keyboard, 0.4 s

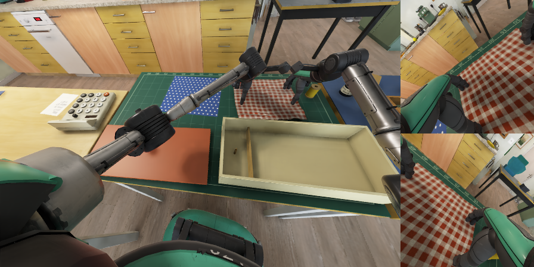R 358 406 458, 0 100 1, 8 -1 100, 80, tips 15 -1 124, 24 94 125, 6 94 125, -10 41 63, -21 40 57. L 153 406 475, -1 100 1, -8 1 -100, 84, tips 15 3 124, 24 -97 125, 6 -96 125, -10 -40 66, -21 -39 60. Base. Camera 421, -6 83 55, 100 7 0

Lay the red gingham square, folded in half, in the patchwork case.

R> a1 f2 z5 thumb 0 1 0 ring 0 0 1 little 0 -1 1 L> f3 s1
